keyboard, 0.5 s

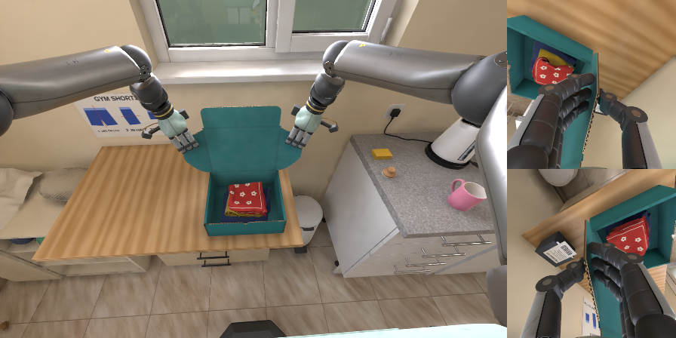R 147 492 565, -25 96 9, -32 1 -95, 0, tips 0 -10 145, 23 4 146, 0 7 146, -23 8 147. L -226 493 547, 23 97 12, -43 -1 90, 0, tips 0 10 144, 23 -5 146, 0 -7 146, -23 -9 147. Base. Camera 769, 0 75 66, 100 0 0

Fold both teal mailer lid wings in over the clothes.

R> a10 s18 e20 L> d12 s17 q20 index 0 0 1 ring 0 1 0
